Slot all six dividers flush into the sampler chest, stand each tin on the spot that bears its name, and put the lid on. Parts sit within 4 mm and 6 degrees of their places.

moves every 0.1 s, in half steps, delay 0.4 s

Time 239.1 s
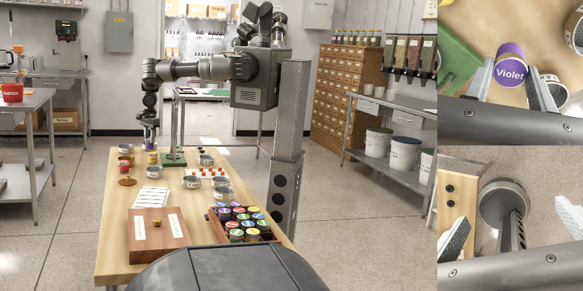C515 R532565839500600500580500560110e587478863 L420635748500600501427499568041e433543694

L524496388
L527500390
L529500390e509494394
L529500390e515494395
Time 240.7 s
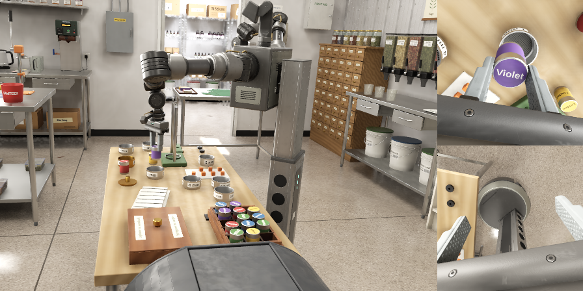C515 R532565839500600500580500560110e587477864 L442624663500600501428499570041e448531610

L541500394500502500500
L543500394
L544502396
L546500396e614490462
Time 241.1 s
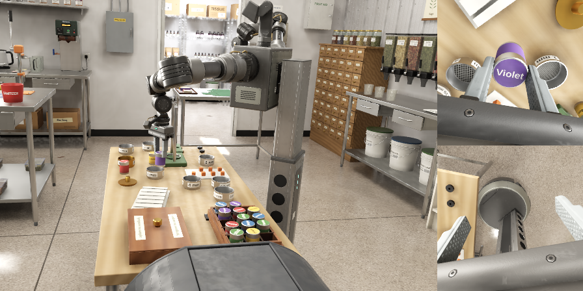C515 R532565839500600500580500560110e587477864 L451624638500600500429500570041e474533587

Re502502498 L546500396e603464473
L546498396e591448485
L544498398500502500500
L546498398
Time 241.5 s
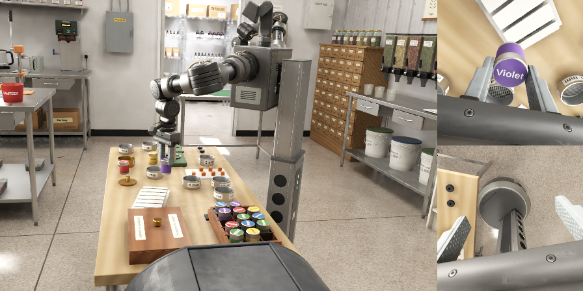C515 R532565839500600500580500560110e587478864 L460624616500600501429499571041e500535576

L549500395
L552500397
L550500399e565490504
L552500399498502500500e559492505
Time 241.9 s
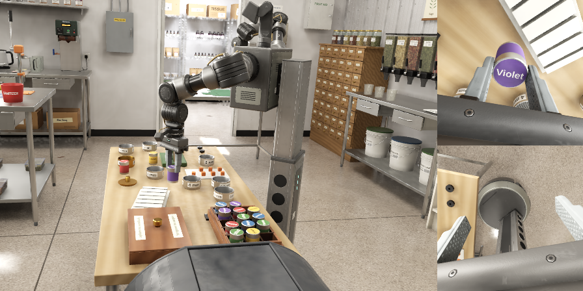C515 R532565839500600500580500560110e587478863 L468624597500600500430500572041e514527573

L552500401e543492505
L554500401e537488506
L554500401e527492505
L554500401e519492504
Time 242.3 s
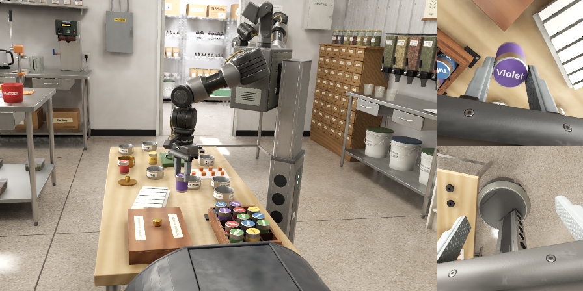C515 R532565839500600500580500560110e588478863 L479624576500600501430499572041e530523573

L553498405e506494501
L551500411
L542498428
L530500450
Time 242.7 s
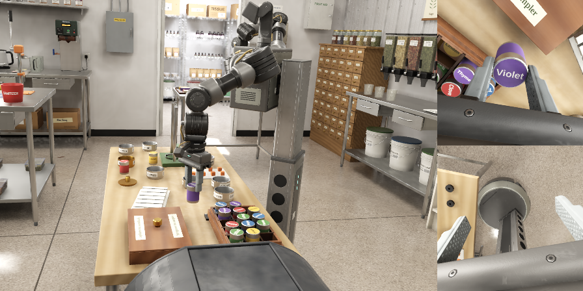C515 R532564839500600500580500560110e587478863 L491624552500600500431500572041e538521574

L517500472
hold
hold
L500498502500502500500
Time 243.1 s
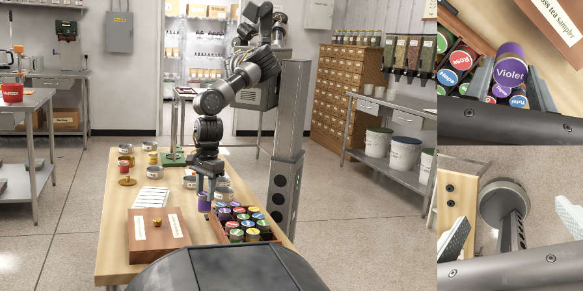C515 R532565839500600500580500560110e587478863 L500624538500600500431500572041e538521574

hold
hold
B500500505
B500500518
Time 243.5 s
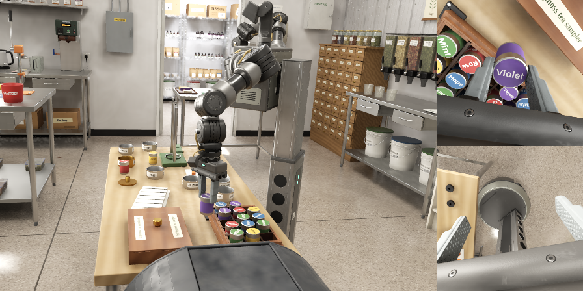C515 R532565839500600500580500560110e587478863 L501624536500600500431500572041e537521574

L502500500 B500500537
R498500498 L504500498500498500500 B500500552
B500500560
B500500558
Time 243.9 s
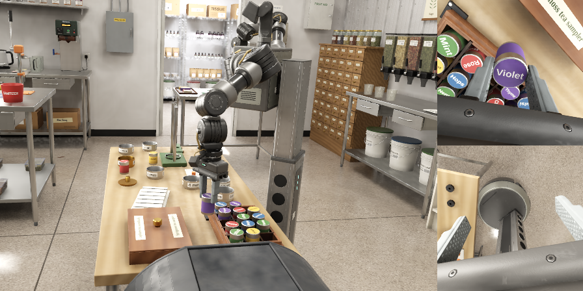C515 R531565839500600500579500561110e587478863 L503623535500600500431500572041e538521574

B500500551
B500500537
B500500518
L496500502
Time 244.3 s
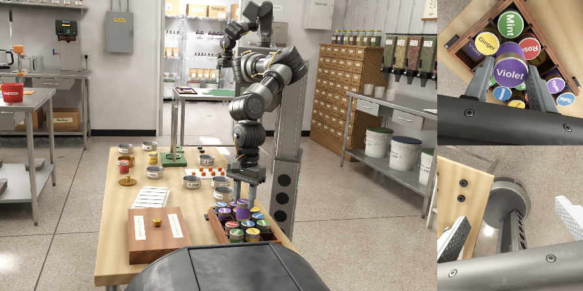C515 R510565830500600500567500574110e560477865 L537624527500600500419500558041e565521571

R502500504 L494500503
hold
hold
hold
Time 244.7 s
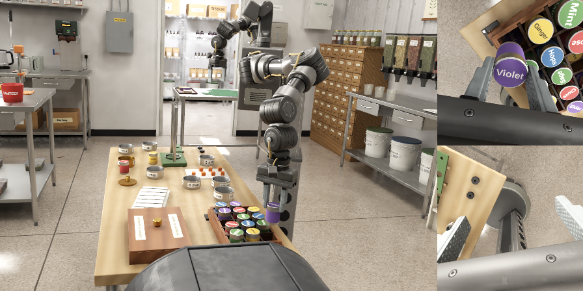C515 R503565826500600500562500579110e549477864 L551624525500600500415500552041e576521572

hold
L498510500
L496522500500502500500
L496536500
L498544500
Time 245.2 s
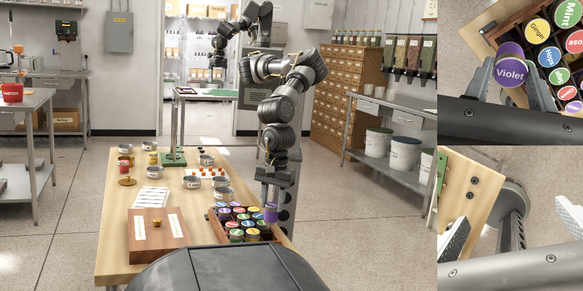C515 R503565827500600500562500579110e550478864 L550624525500600500415500553041e575521572

L500550498
L500550498
L500550500
L500548502
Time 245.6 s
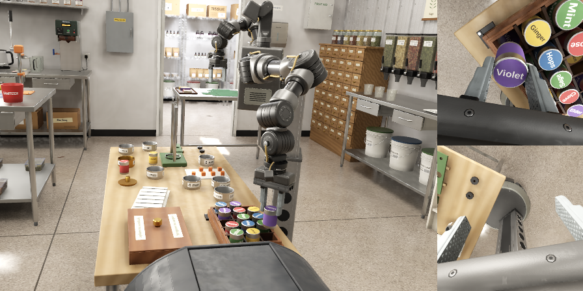C515 R503565827500600500562500579110e550478864 L549628525500600500415500553041e574524571

L500538500
L500526500
L500514500
hold
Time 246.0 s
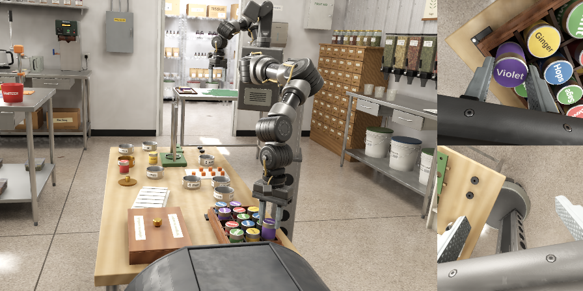C515 R503565827500600500562500579110e550478864 L549638525500600500415500553041e571531569

hold
L500500502500500500515
hold
L500500500
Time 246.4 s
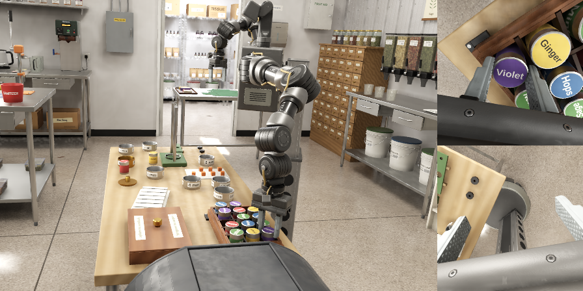C515 R503565827500600500562500579110e550478864 L549645525500600500415500553041e570535569

hold
L500496500500500500504
L500478500
L497456504e515470504
L479442523e525464509
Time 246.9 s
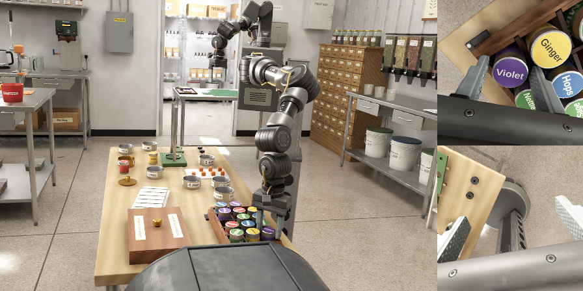C515 R503565827500600500562500579110e550478864 L549645525500600500415500553056e570535569

L457440546e526460511
L440456566
L427476580
L420492583
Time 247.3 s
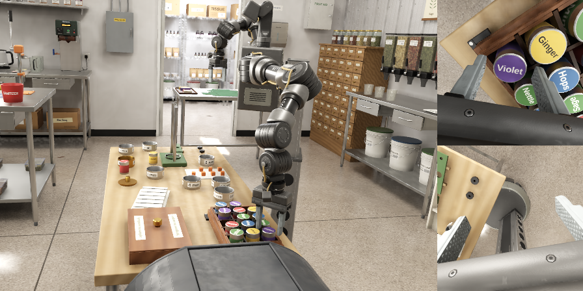C515 R503565826500600500562500579110e550478864 L548639526500600500415500553060e573530570

L418498583
L420502583e474514489
L420502584e464520486
L422500582
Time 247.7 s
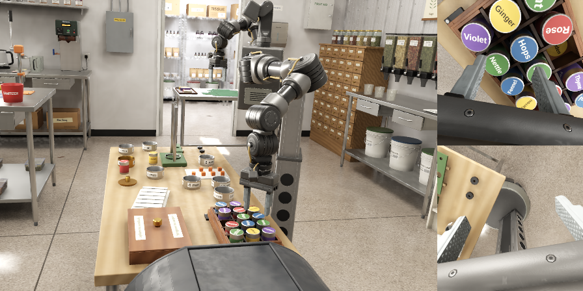C515 R503565827500600500562500579110e550478864 L538631538500600499415501553060e575525571

L420498584
L420500584
L420500583e425520481
L420500583
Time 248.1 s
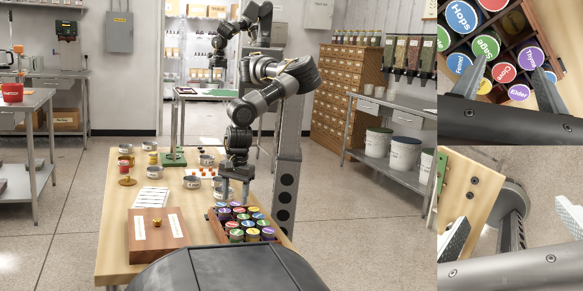C515 R503565827500600500562500579110e550478864 L521631555500600499415500553060e569527569

L422500582
L422500584
L422500584
L420500584
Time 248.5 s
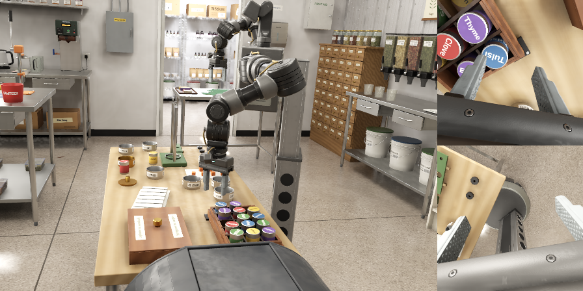C515 R503565827500600500562500579110e550477864 L504631572500600499415500553060e556530565

L422500582
L422500582
L420500583
L420500584
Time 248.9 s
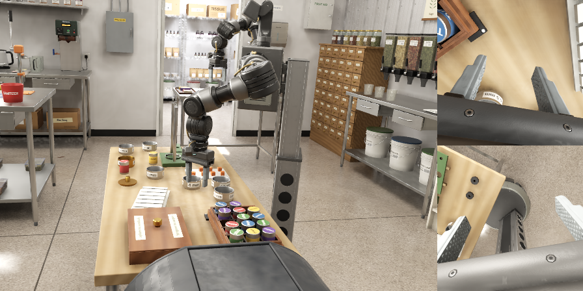C515 R503565827500600500562500579110e550477864 L488631590500600500415500553060e534533564

L422498584
L422498582
L422500582e396506559
L420500584e399502567
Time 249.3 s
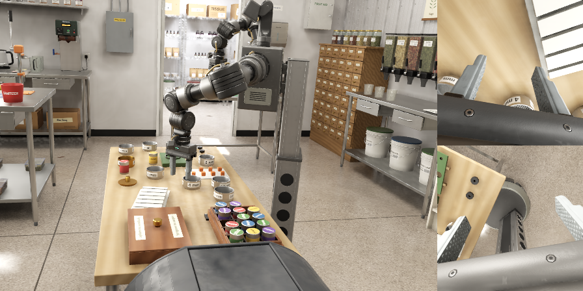C515 R503565827500600500562500579110e550477864 L472631607500600500415500553060e509535568

L420498584e404498572
L422498582
L420500583
L420498584
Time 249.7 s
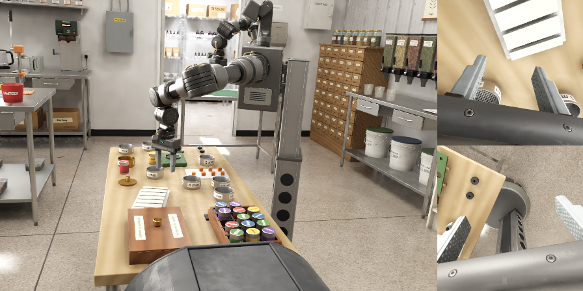C515 R503565827500600500562500579110e550477864 L455631624500600500415500553060e487538579

L422500584
L423500582
L422500582
L420502583
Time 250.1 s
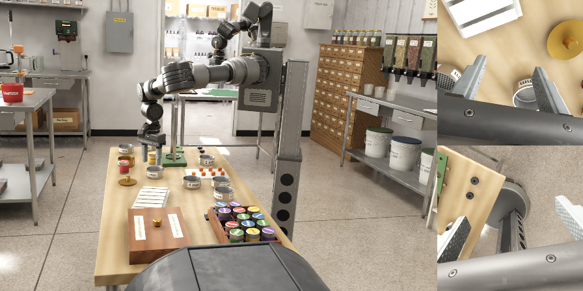C515 R503565827500600500562500579110e551478864 L439631641500600500415500553060e468538595

L423508580e453494607
L427520578e461496610
L434530569e469510607
L456542548
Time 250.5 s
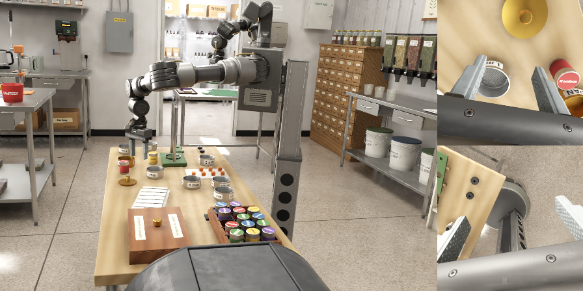C515 R503565827500600500562500579110e551478864 L422631659501600500415501553060e455539614

L477542523
L491530507
hold
hold
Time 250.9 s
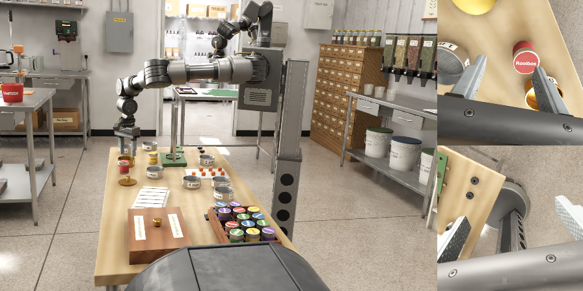C515 R503565827500600500562500579110e550478864 L407635675501600500415501553060e446540637

hold
hold
L500502498
L500506498
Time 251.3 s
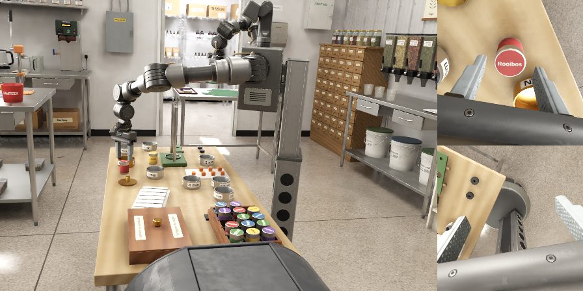C515 R503565827500600500562500579110e550478864 L404641679500600500415500553060e445544644

L500508498
L500510500
L502512500
L502512500
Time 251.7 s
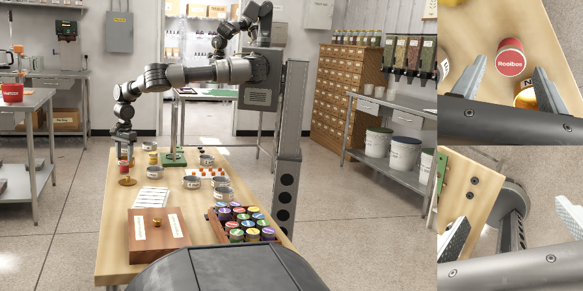C515 R503565827500600500562500579110e550478864 L404641679500600500415500553060e445544643

L500512498
L500512498
L500512500
L500510500
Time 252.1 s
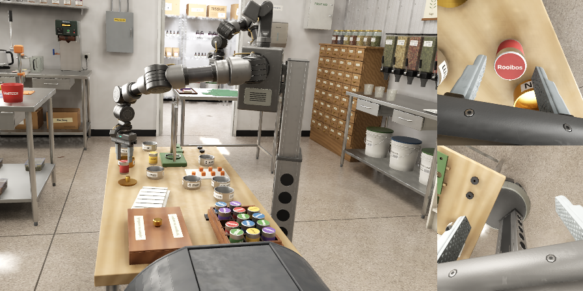C515 R503565827500600500562500579110e550478864 L404643678500600500415500553060e445545644

L500508500
hold
hold
L500500500500500500475
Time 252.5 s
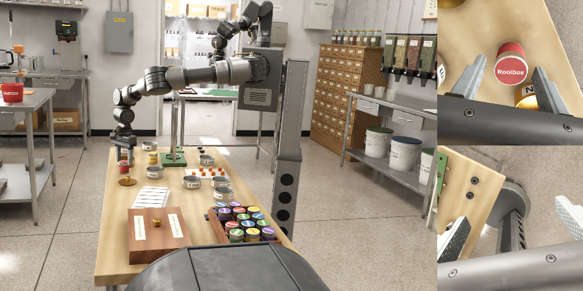C515 R503565827500600500562500579110e550478864 L404645678500600500415500553060e446547645

hold
hold
hold
hold
hold
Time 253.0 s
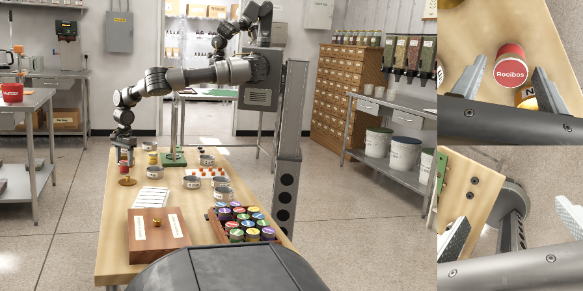C515 R503565827500600500562500579110e550478864 L404646678500600500415500553060e446548645

L500500500500500500493
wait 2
L502476500500500500504
L502450500
L501420496
L510406487
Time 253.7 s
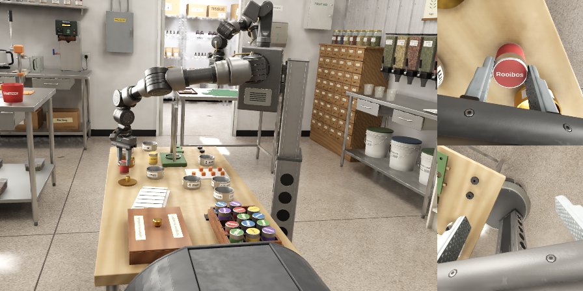C515 R503565827500600500562500579110e550478864 L404647678500600500415500553040e446548645

L530414464e512438434
L553440437e521438411
L569466419e531456393
L578484412e543478392
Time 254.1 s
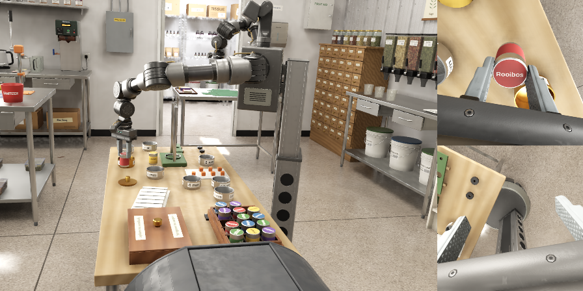C515 R503565827500600500562500579110e550478864 L404635678500600500415500553040e445542642

L580496414e549494393
L580500416e554496401
L580500417e559494406
L583500419
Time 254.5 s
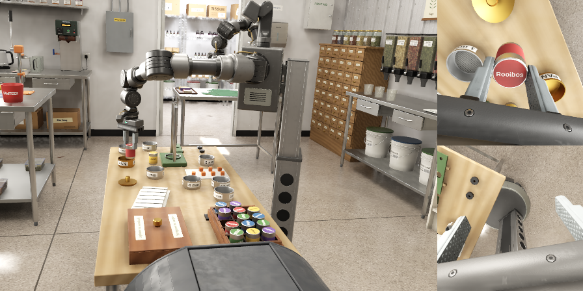C515 R503565827500600500562500579110e550478864 L415624665499600500415500553040e450530625

L585502421
L585500423
L587500423
L587500423
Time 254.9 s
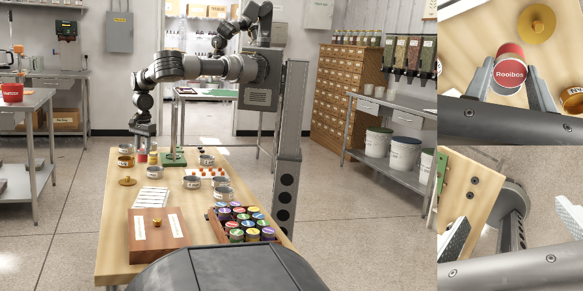C515 R503565827500600500562500579110e550478864 L434623645500600500415500553040e464529599

L588500427
L590500428
L592500428
L590500432
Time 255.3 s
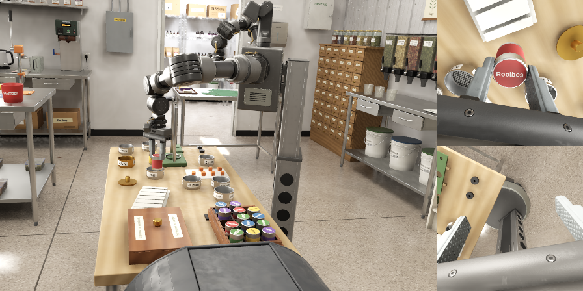C515 R503565827500600500562500579110e550478864 L450624631500600500415500553040e477530586

L594500432
L595500434
L595500436
L597500438500500500500
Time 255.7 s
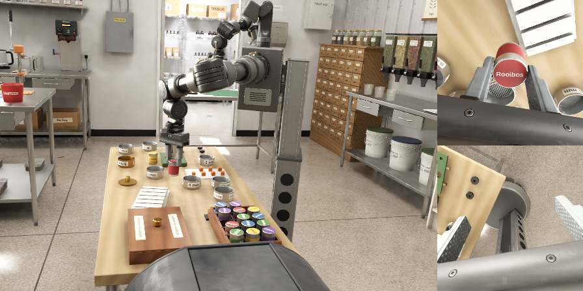C515 R503565827500600500562500579110e550478864 L470624614500600500415500553040e504533570

L599500439e638482493
Re500496500 L600500441e629458504
L599498439e627454515
L598498442e628468524
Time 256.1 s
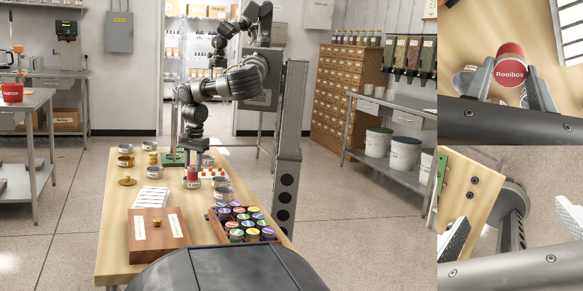C515 R503565827500600500562500579110e550478864 L488624602500600500415500553040e525535564

L600500445e631478534
L602502447e626486543
L599506451e611492547
L593510456
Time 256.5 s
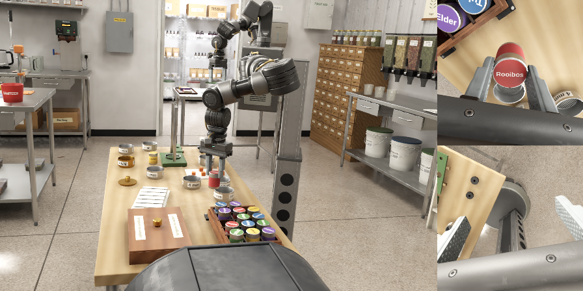C515 R503565827500600500562500579110e550477864 L508624590500600500415500553040e554529565

L572518467
L548522478
L521516489
hold
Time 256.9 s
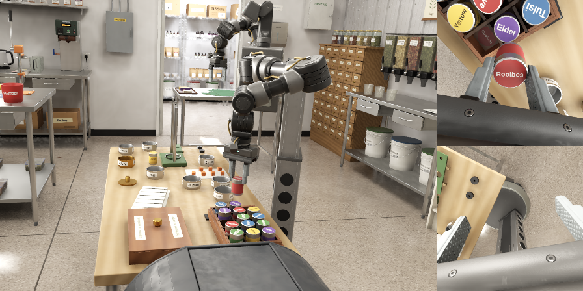C515 R503564827500600500562500579110e550477864 L529624579500600500415500553040e579526573

hold
L500500500
hold
L500506500
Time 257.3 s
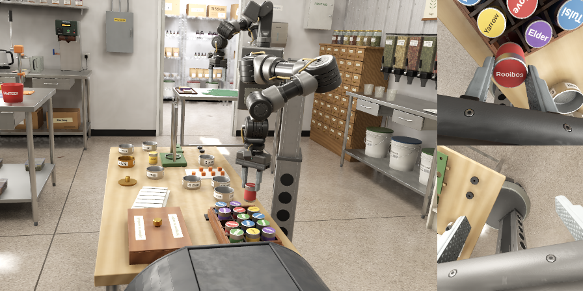C515 R503565827500600500562500579110e550477864 L538628575500600500415500553040e589526578

L498516500
L498530500
L498544500e495536495
L500550500e496542499
L500552500
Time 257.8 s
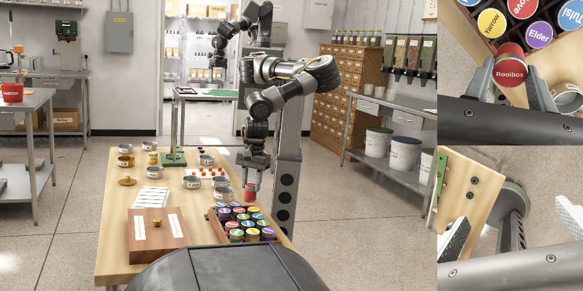C515 R503565827500600500562500579110e550477864 L538629575500600500415500553040e589527578

L500546500
L500536500
L500522502
hold
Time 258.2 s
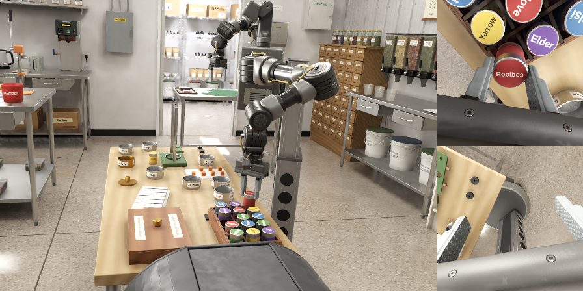C515 R503565827500600500562500579110e551478864 L537637575500600500415500553040e588533577

hold
L502500500
hold
L500500500500500500516
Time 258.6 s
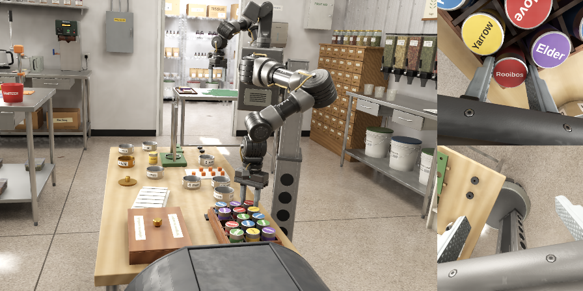C515 R503565827500600500562500579110e551478864 L537645575500600500415500553040e586538577

hold
hold
hold
L500496500500500500504
L500478500
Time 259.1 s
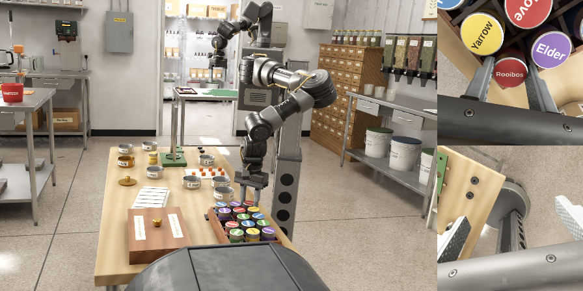C515 R503565827500600500562500579110e551478864 L537645575500600500415500553046e586538577

L496458502
L474444515e487468492
L447440531e463474478
L423458544e433488462
